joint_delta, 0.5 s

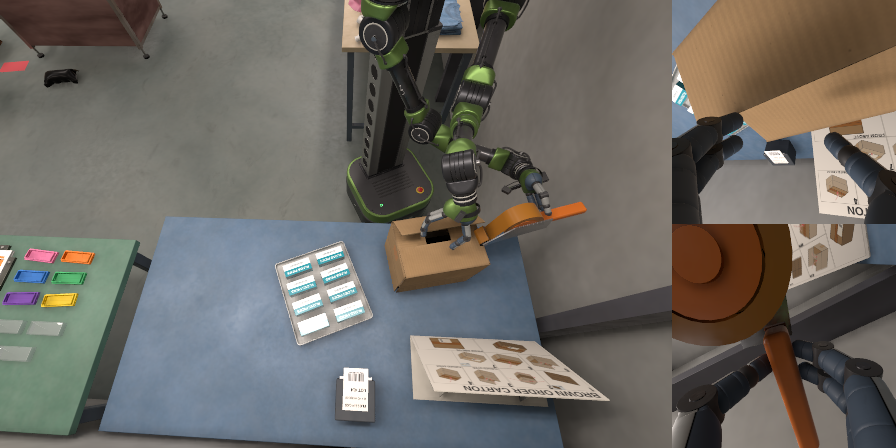R joints -37 28 66 -127 -71 -53, 736 31 1073, 97 -25 0, 10 36 -93, 17, tips 0 -17 144, 12 15 146, -12 19 146. L joints -44 62 48 -31 -83 -90, 676 -300 1064, 19 -41 -89, 78 62 -12, 74, tips 0 46 145, 12 -45 147, -12 -45 147. Torso joints 588. Base. Camera 882 -696 1910, -40 14 -91, 39 92 -3

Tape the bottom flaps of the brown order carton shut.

R492526400425522468484t500520491i500485494m500476489 L465515368436563603501t500501501i500500500m500500499 B500500500
